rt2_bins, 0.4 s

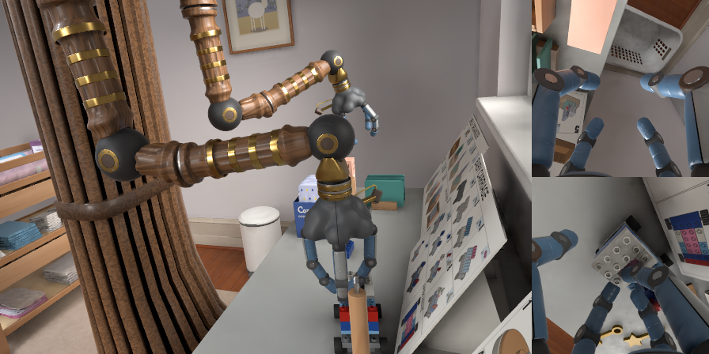R 589 -197 100, 0 0 -100, 23 -97 0, 100, tips 0 -85 179, 15 0 180, 0 35 179, -15 0 180. L 498 603 218, 25 24 -94, -90 42 -13, 80, tips 0 50 179, 50 0 179, 0 -50 179, -50 0 179. Camera 752 -835 526, -40 87 -29, 92 38 -13

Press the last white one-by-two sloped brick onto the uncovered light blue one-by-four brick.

0 128 128 128 128 128 128 125 128 128 128 143 128 134 128 128 128 113 128 134 128 128 128 128 128 128 151 128 128 128 128 128 128 128 128 128 128 128 128
